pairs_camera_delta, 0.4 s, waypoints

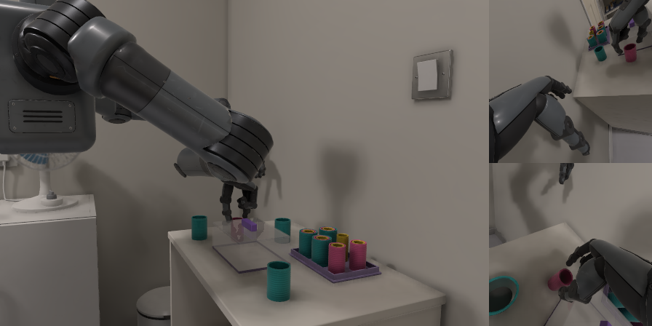R -16 143 1026, -1 99 11, 79 -6 62, 28, tips 17 16 123, 26 77 125, 6 44 74, -13 40 66. L -6 33 1304, -1 99 11, -86 -7 50, 96, tips 17 13 122, 29 -106 123, 6 -107 125, -18 -107 121. Camera 319, 1 -99 -10

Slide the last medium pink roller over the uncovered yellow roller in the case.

R: position x=-1 y=+11 z=+1 rotation rx=+0.1 ry=-0.1 rz=+0.0 grip=-9 thumb thumb_x=+0 thumb_y=+6 thumb_z=+0 index index_x=-1 index_y=-8 index_z=+0 middle middle_x=+0 middle_y=+0 middle_z=+0 ring ring_x=+0 ring_y=+0 ring_z=+0 | L: position x=+0 y=+0 z=+0
